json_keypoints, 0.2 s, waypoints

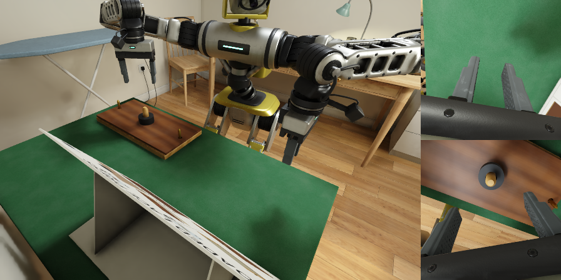R 330 -230 193, 0 0 -100, 51 -86 0, 80. L 394 299 147, 0 0 -100, 99 -10 0, 30. Base. Camera 837 332 474, -70 -40 -59, -51 86 3
{"right": {"points": [330.2, -230.7, 312.6, 304.9, -187.3, 192.7, 356.1, -273.1, 192.5]}, "left": {"points": [394.2, 299.0, 266.9, 418.7, 296.4, 146.8, 369.1, 301.4, 147.0]}, "base": [0.0, 0.0, 0.000]}

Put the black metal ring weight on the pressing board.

{"done": true}
